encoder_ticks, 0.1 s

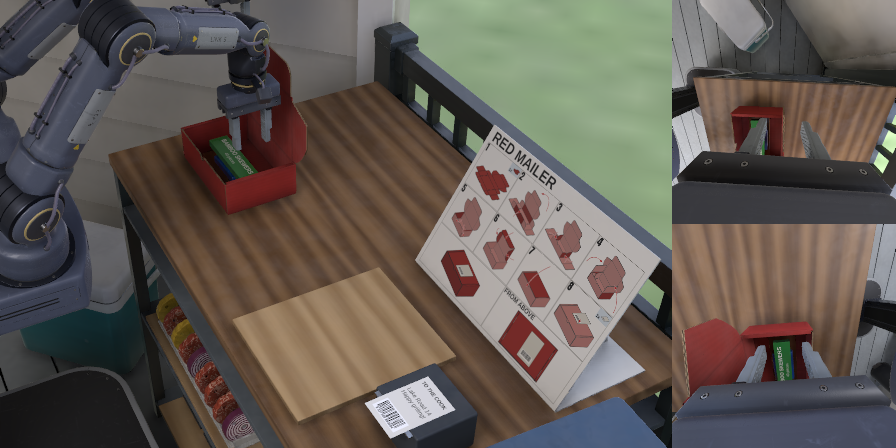R joints -19 37 -3 83 -19 67 -66, 517 -107 1028, 0 0 -100, -100 -2 0, 51. L joints -33 59 -72 48 -144 -93 74, 609 187 1108, 0 0 -100, 100 -4 0, 48. Torso joints 547. Base. Camera -73 -1542 2043, 37 69 -62, 88 -47 1
1829,2473,2014,2989,1834,2808,1300,51,1669,2725,1229,2595,415,986,2885,48,547,0,0,2048

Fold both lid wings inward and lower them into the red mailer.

1862,2485,2016,2874,1839,2898,1238,51,1670,2724,1229,2596,416,988,2884,48,547,0,0,2048
